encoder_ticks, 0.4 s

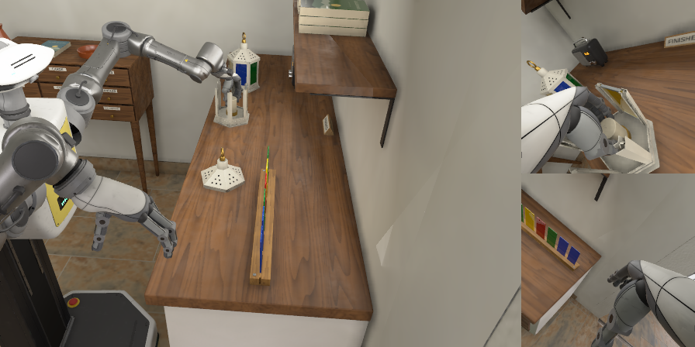R joints 9 101 36 113 -79 94 -148, 405 -389 1179, 0 0 -100, 100 0 0, 104, tips 9 -10 133, 25 112 135, 7 113 135, -11 113 131. L joints 63 102 -68 114 64 -75 91, 561 602 982, 0 -3 -100, -58 -82 2, 35, tips 14 -24 135, 26 -75 135, 7 -75 135, -11 -47 61. Torso joints 619. Base. Camera 583 -923 1703, 6 82 -58, 100 -4 4
2156,3201,2459,3338,1149,3114,365,104,9,-10,133,25,112,135,7,113,135,-11,113,131,2761,3214,1274,3349,2782,1200,3082,35,14,-24,135,26,-75,135,7,-75,135,-11,-47,61,619,0,0,2048

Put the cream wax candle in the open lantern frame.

2156,3200,2459,3339,1149,3114,365,104,9,-10,133,25,112,135,7,113,135,-11,113,131,2785,3218,1295,3340,2810,1168,3054,40,14,-21,134,26,-80,135,7,-80,135,-11,-46,61,619,0,0,2048
